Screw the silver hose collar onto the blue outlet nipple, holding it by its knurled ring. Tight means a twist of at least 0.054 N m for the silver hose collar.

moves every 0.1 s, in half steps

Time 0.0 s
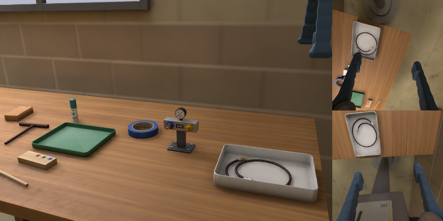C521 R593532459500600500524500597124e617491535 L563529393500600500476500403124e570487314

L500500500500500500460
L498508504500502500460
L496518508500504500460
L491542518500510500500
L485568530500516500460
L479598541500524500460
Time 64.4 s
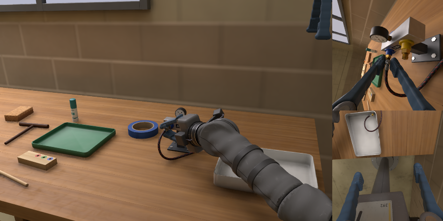C521 R593532459500600500524500597124e617491535 L491601471445523581527596491012e571593349

Le536536505
hold
hold
hold
hold
L500500502498500500510
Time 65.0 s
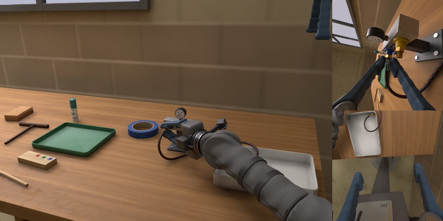C521 R593532459500600500524500597124e617491535 L491601471444515581517598494012e576598350

hold
hold
hold
L498500500496500488500
L498502500485500456500
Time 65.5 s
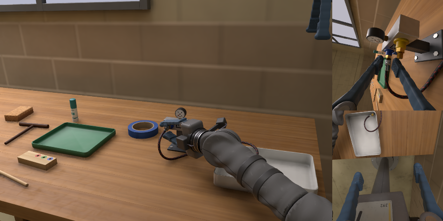C521 R593532459500600500524500597124e617491535 L491601471444518581520598493022e575598350

L500504500472500425500
L502506498463500401500
L506508494457500391500
L508506494456500387500e405350583
L510500494459502395500
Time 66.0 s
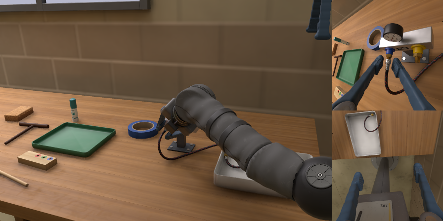C521 R593532459500600500524500597124e617491535 L490604471472565571575561474022e558577356

L512494496467502413500
L510492496474502431500
L508494498480502445500
L504498498482500451500
L506498500483500459500
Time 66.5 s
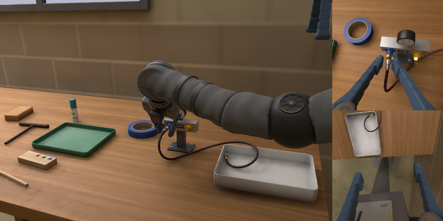C521 R593532459500600500524500597124e617491535 L492603471507581559593517466022e551556376

L504498498
hold
hold
L500500500498500498500
hold
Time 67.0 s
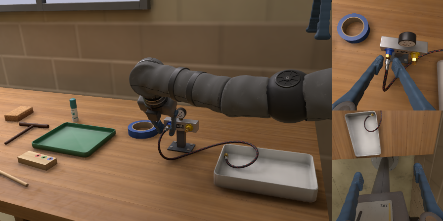C521 R593532459500600500524500597124e617491535 L492603470514582556594508466022e552548386

hold
hold
hold
L500500500500500500478
hold
hold
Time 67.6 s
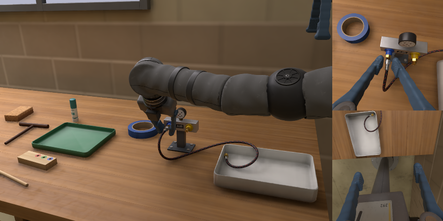C521 R593532459500600500524500597124e617491535 L492603471514582556594507466014e552547387

hold
hold
hold
L498502500502500506500
L498502500507500518500
L496502500511500530500
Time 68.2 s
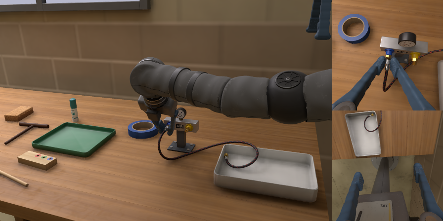C521 R593532459500600500524500597124e617491535 L492603471512582556593510466012e552550384

L496500500515500538500
L496500500517500543500
L496502502518500549500
L494502502526500569500e531600399
L492500502533500587500e551624394
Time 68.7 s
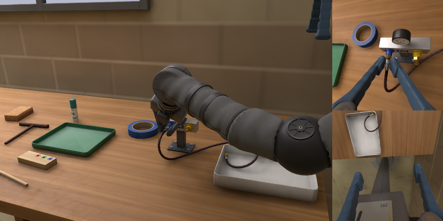C521 R593532459500600500524500597124e617491535 L492602471486575565585543469012e552565364

L492498504539502603500e573640400
L492496504541502607500e590644425
L494494504540502611500
L496494504537502601500
L498496502524502573500e576584500
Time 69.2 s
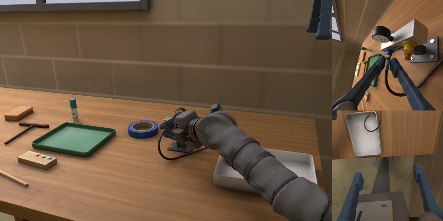C521 R593532459500600500524500597124e617491535 L491602471447528580533594489012e570593349

hold
hold
hold
L498500502500500502500
hold
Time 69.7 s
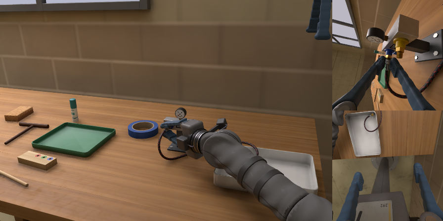C521 R593532459500600500524500597124e617491535 L491601471444515581517598494012e575598350

hold
hold
L500500500
hold
hold
hold
L500500500500500500510
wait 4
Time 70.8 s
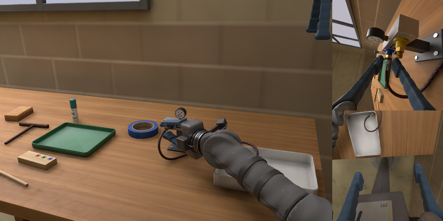C521 R593532459500600500524500597124e617491535 L491601471444515581517598494022e576598350

hold
L500500500498500494500
L498502502487500466500
L498504502476500433500
L500504500465500407500
L504508496459500393500
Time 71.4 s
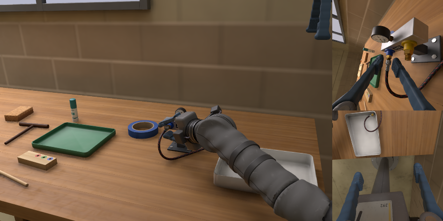C521 R593532459500600500524500597124e617491535 L490602472451537579543589485022e567590351

L506506494456500389500
L510502494457502391500
L510494496465502407500
L512492496472502427500
L508494498478500441500
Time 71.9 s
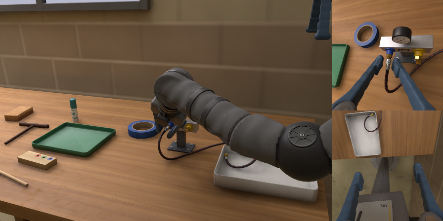C521 R593532459500600500524500597124e617491535 L491603471491576564587537468022e552563367

L506496498480500451500
L504498498483500455500
L504498498487500470500
hold
hold
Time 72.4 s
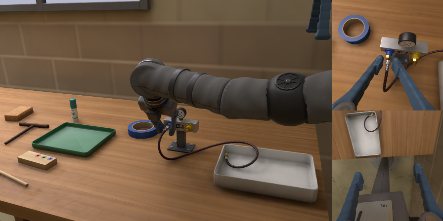C521 R593532459500600500524500597124e617491535 L492603471513581556594509466022e552548386

L500500498
hold
hold
L500500500500500500478
hold
hold
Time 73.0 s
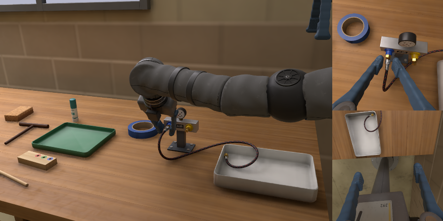C521 R593532459500600500524500597124e617491535 L492603471514582556594508466022e552548386

hold
hold
hold
L498500500500500502500
L498502500506500512500
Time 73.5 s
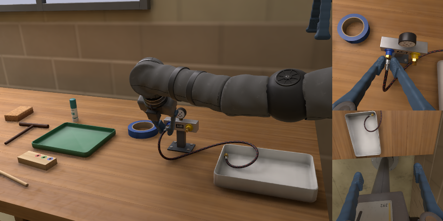C521 R593532459500600500524500597124e617491535 L492603471513582556594508466012e552548386

L496502500509500526500
L496500500515500536500e495578396
L496500500517500543500
L496500500519500545500
L494502502524500563500
